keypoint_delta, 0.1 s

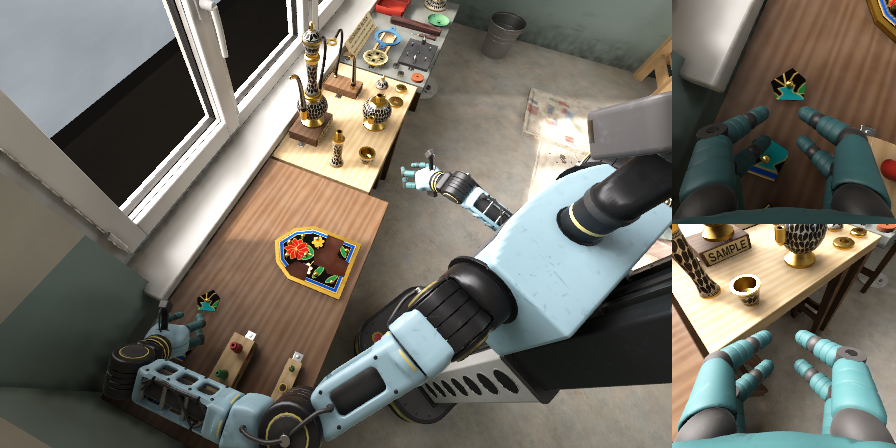R 287 800 656, -35 62 71, 90 1 43, 23, tips 19 -20 131, 19 20 131, -19 20 131, -19 -20 131. L -310 800 167, 4 85 53, 100 0 -7, 30, tips 19 23 131, 19 -23 131, -19 -23 131, -19 23 131. Base. Camera 869, 5 87 49, 100 -6 0

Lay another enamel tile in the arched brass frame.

R500500500496500498504500502t500500500i500499500m500500500r500500500 L480514480486505497486505487i500499500m500500500r500500500 B500500500
